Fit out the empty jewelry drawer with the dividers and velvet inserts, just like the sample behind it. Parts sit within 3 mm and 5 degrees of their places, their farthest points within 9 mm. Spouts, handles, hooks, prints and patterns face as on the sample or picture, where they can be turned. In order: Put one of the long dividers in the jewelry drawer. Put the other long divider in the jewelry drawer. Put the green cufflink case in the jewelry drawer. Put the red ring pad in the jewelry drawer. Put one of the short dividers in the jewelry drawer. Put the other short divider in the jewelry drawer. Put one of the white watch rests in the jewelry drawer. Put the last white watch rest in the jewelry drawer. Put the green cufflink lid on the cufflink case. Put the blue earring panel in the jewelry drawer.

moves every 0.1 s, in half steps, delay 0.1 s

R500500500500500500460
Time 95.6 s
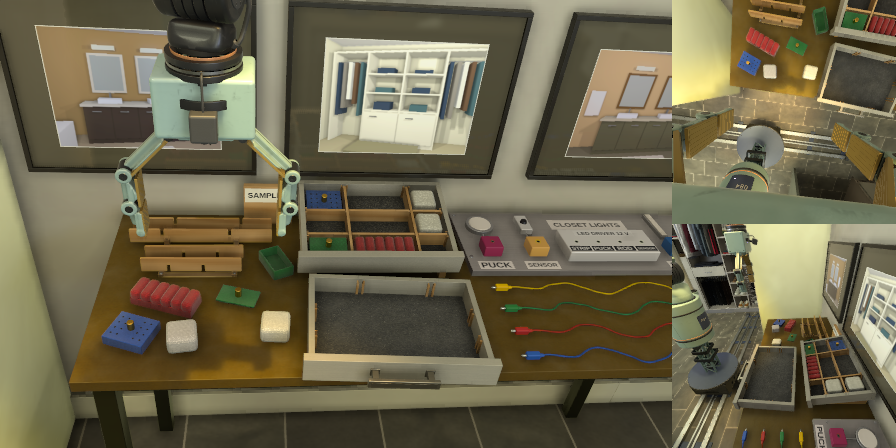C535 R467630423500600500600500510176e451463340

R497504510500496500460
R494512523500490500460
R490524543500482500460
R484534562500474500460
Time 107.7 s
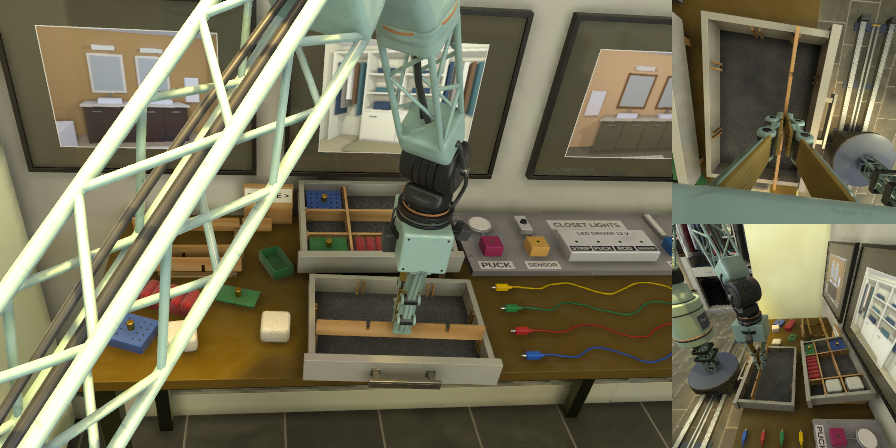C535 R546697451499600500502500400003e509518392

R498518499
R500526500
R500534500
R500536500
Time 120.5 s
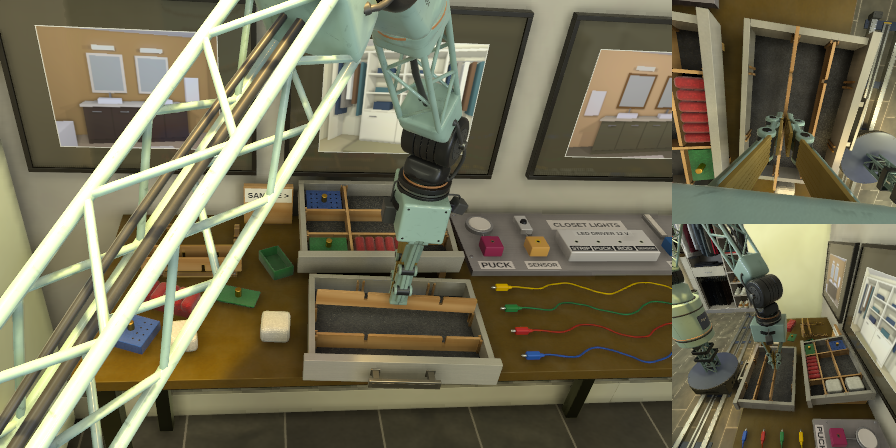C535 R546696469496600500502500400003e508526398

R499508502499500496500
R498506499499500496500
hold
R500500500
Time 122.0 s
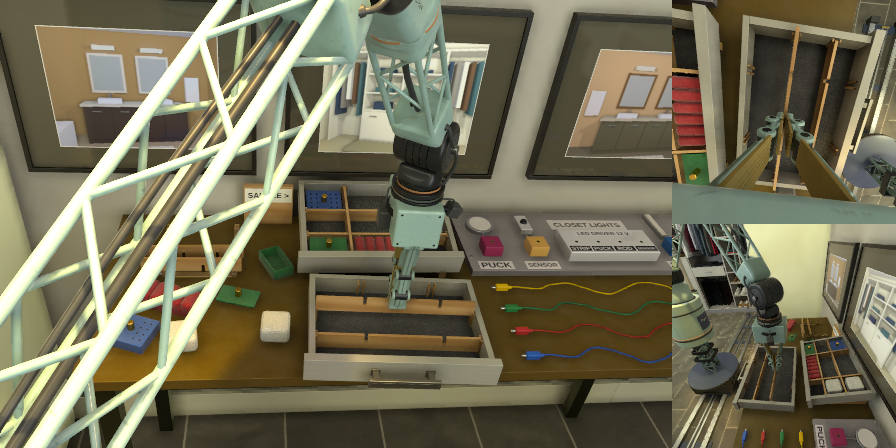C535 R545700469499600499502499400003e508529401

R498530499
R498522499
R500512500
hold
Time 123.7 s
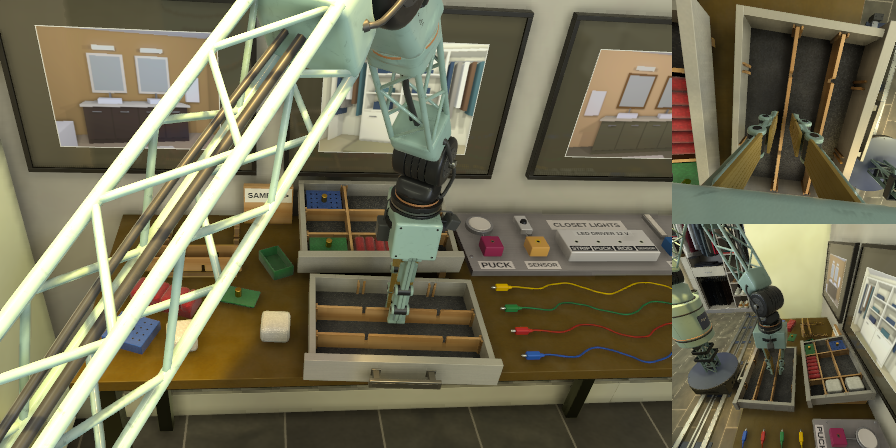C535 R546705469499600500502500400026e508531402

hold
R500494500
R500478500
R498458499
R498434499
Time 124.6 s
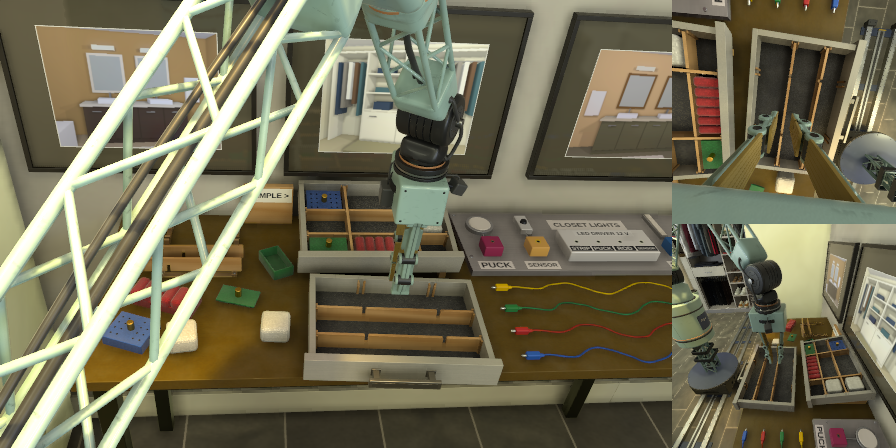C535 R544684470499600501503501400026e504519395

R422476544498480499500
R410494550498478499500
R405496551500478500500
R405500553499476502500
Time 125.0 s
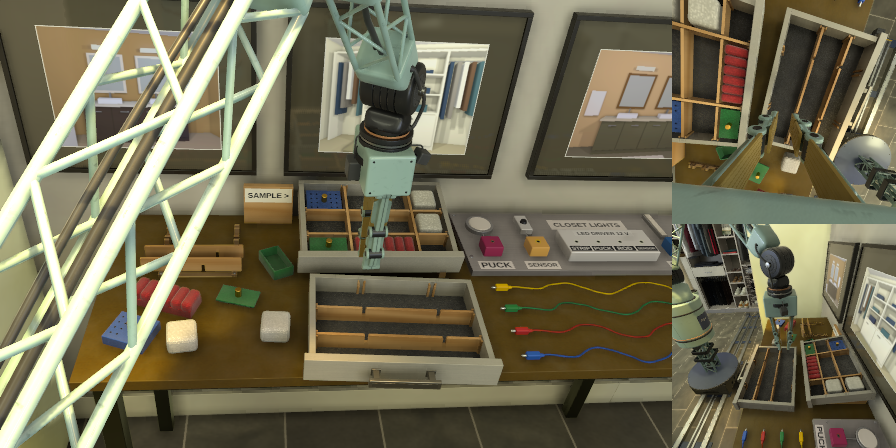C535 R525679481500600500520500402026e490516399

R405500551499476502500
R405502551501476503500
R408506550502478501500
R412514549502478501500
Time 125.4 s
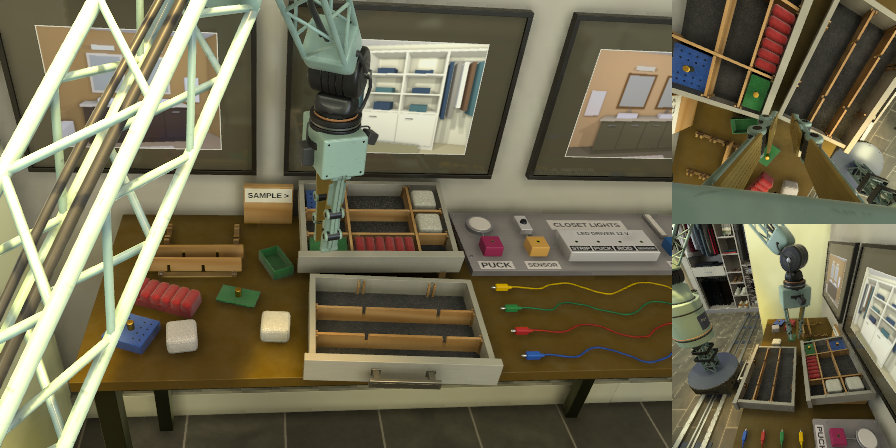C535 R507679491500600499535499406026e481518405

R422530544501480503500
R438548534501484503500
R456562524501490503500
R477558513504494501500
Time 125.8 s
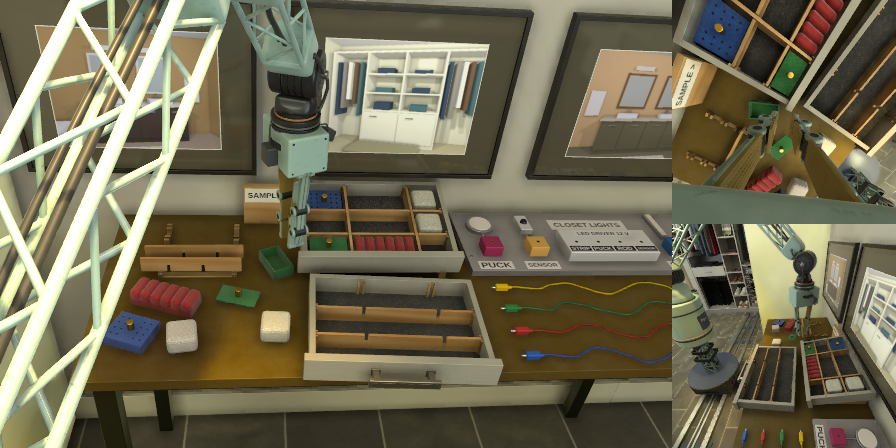C535 R491687499501600498548498412026e471525412

R492546506
R497530501
R500516500
hold
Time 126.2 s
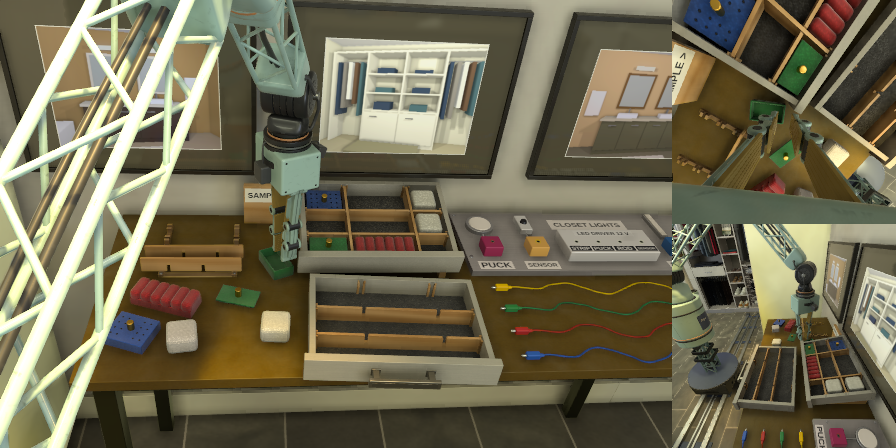C535 R489696501500600499549499413026e470531417

hold
hold
hold
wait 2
R500514500
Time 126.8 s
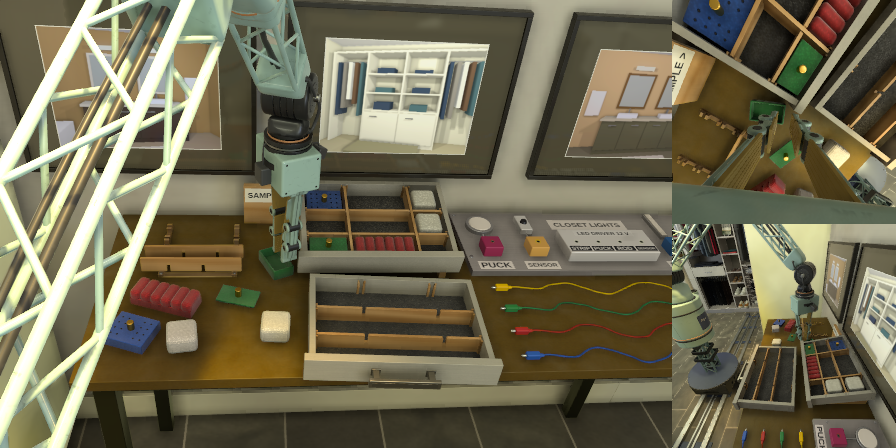C535 R489696501500600500549500413026e470531416

R500528500
R502540501
R500542500
R500540500
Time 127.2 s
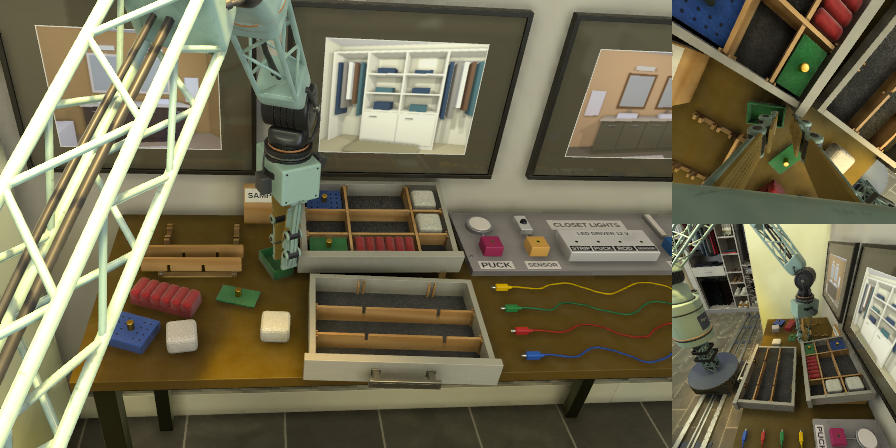C535 R489702501500600499549500413026e471534418

R499534502
R500520500
R500514500
hold
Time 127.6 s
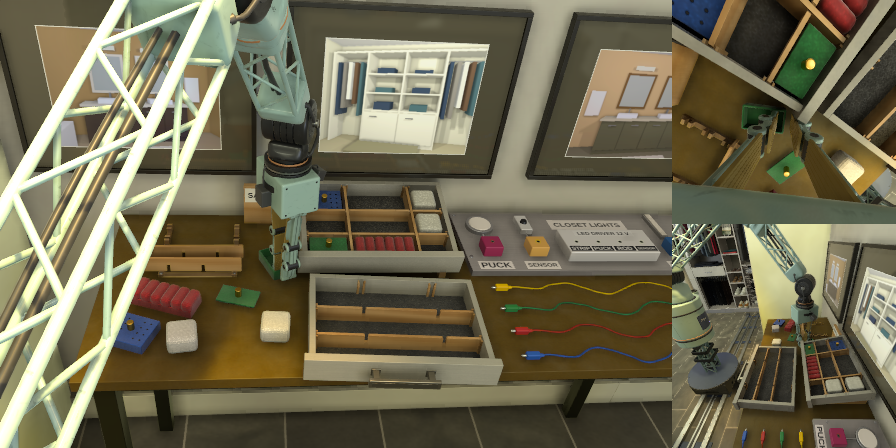C535 R489709501500600500549500413026e471539421

hold
hold
R500500500500500500474
hold
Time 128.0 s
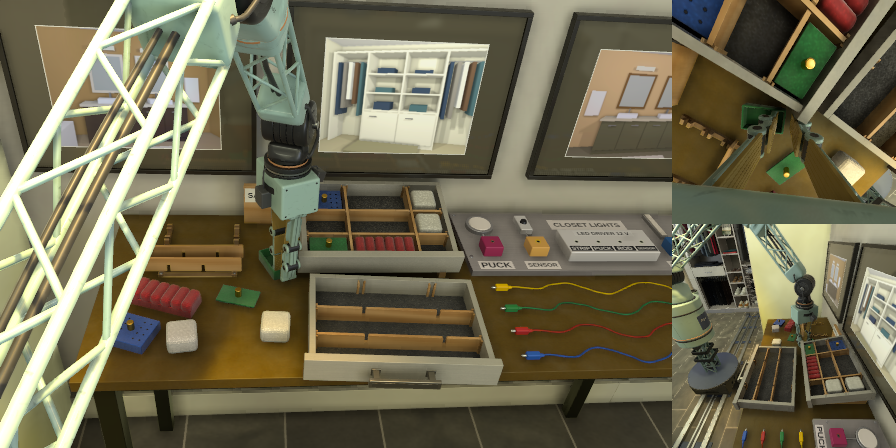C535 R489709501500600500549500413026e471539421

R500500500
hold
hold
hold
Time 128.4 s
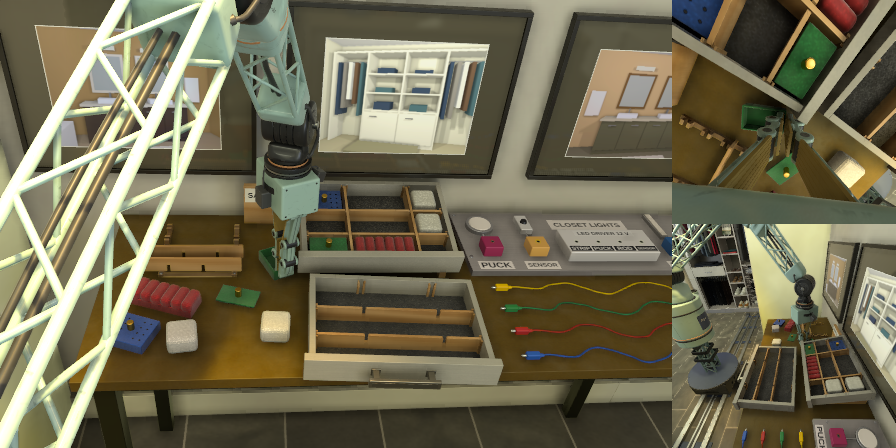C535 R489709501500600500549500413003e471539421

hold
hold
R500496500
R500482500
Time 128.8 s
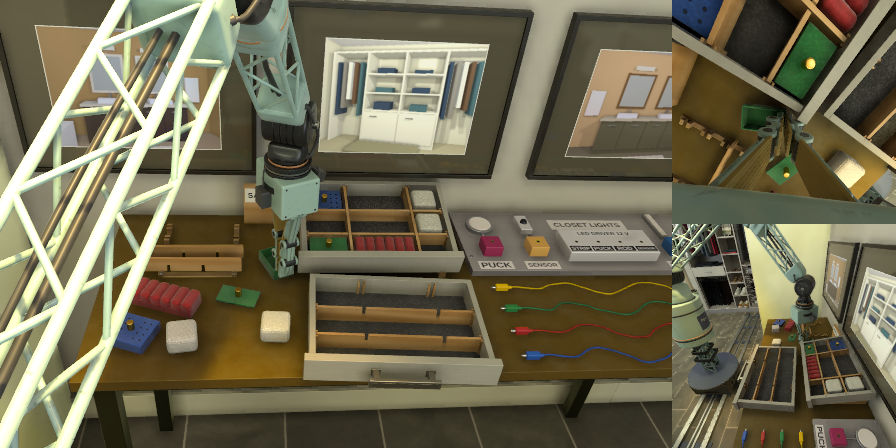C535 R489709501500600500549500413002e471539421

R500464500
R500442500
R500426500
R501414498
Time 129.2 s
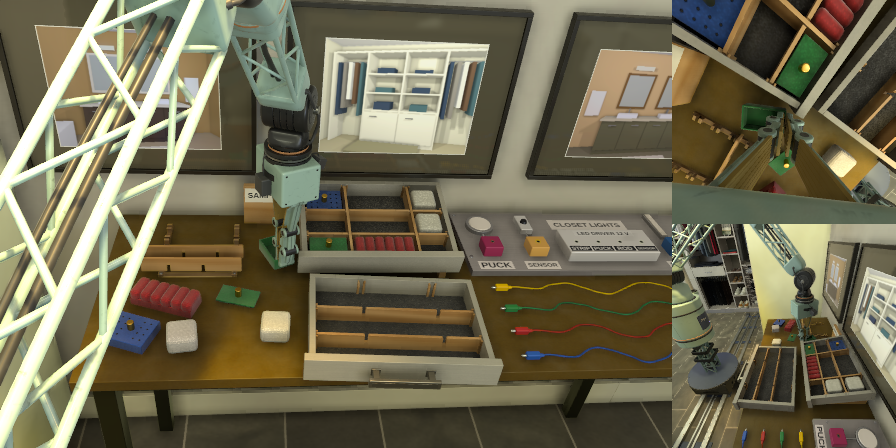C535 R489699501500600500549500413002e471534418

R504416495497498501500
R517428474497486501500
R532444454497476501500
R541466440499470502500
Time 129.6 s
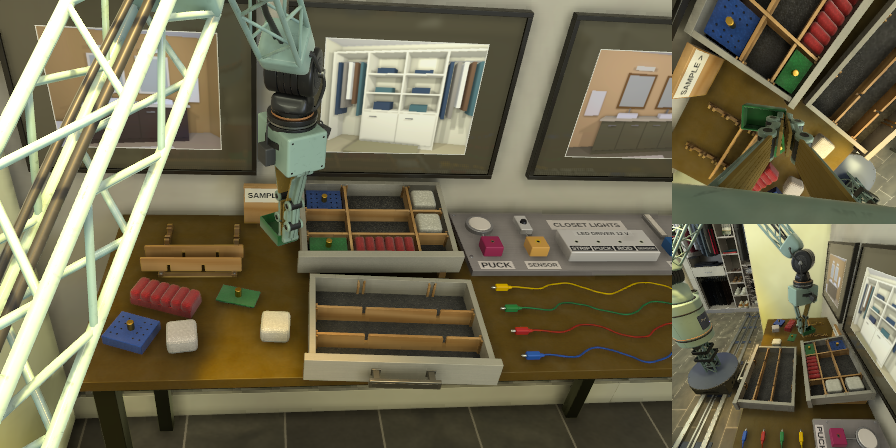C535 R493681496500600501557500418002e471519408

R547482435497466501500
R548494431496464499500
R548498430496464499500
R547500429498464499500
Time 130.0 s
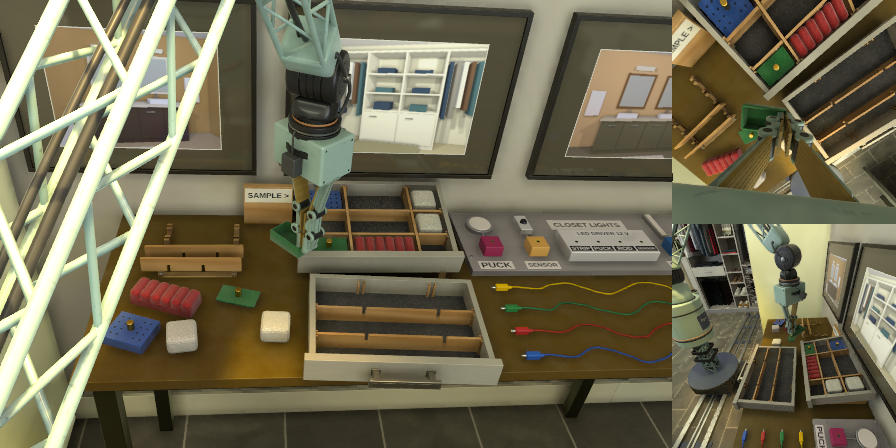C535 R503678481500600501577501436002e478511400

R548500430498464499500
R548498431496464499500
R548500431496464499500
R548502431496464499500
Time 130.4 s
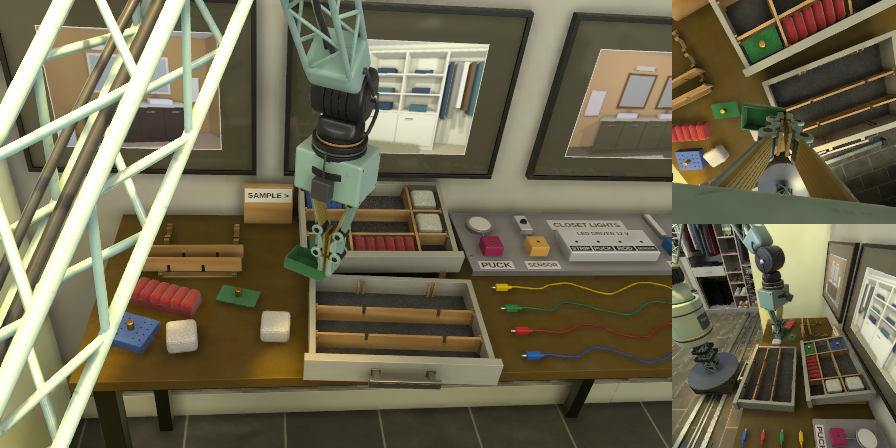C535 R513679465500600501592501461002e485505392

R547502429498464499500
R545510433498466499500
R544520437496468499500
R539538445497472497500
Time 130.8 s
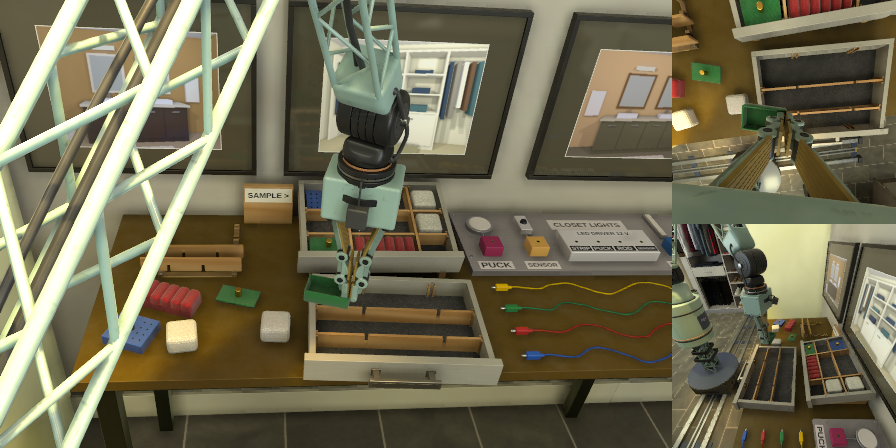C535 R522680452499600501599501483002e490502387

R532552454499476497500
R518552470498484499500
R509546486
R503532497499498497500
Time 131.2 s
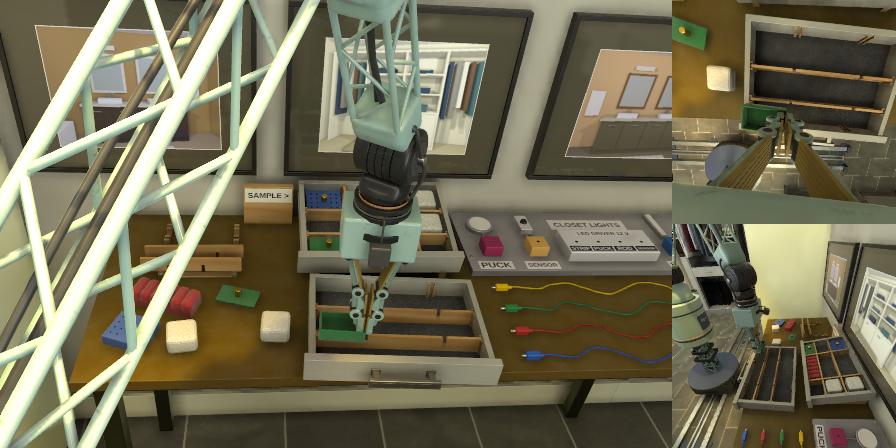C535 R528691443499600500600501499002e497506387

R500516500
hold
R500502500
hold
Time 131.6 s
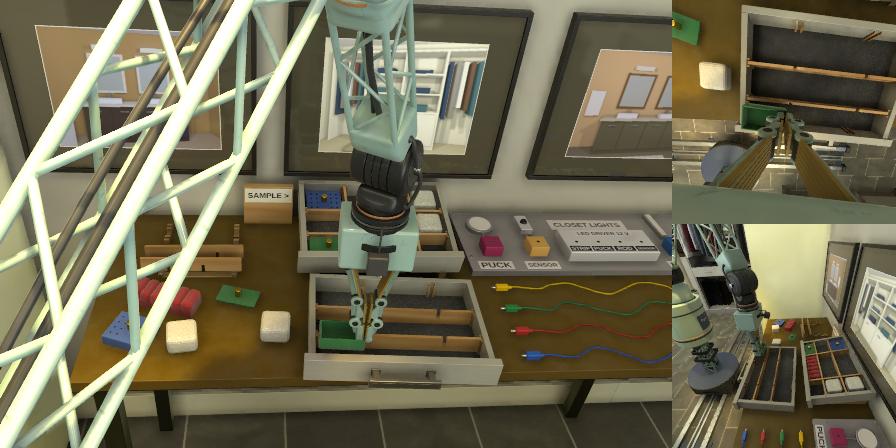C535 R528694443501600499600499499002e498509389

hold
hold
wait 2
R500508500
R500518500
